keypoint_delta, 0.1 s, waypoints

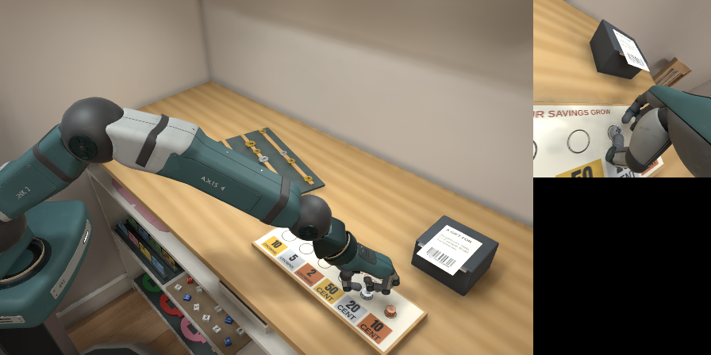R 158 667 505, 0 100 0, 99 0 -10, 12, tips 17 28 106, 17 66 108, 6 43 72. Camera 694, -3 60 80, 100 6 0

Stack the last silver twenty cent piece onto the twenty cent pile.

R498491511503500498494500499t500500500i500500500m499500502
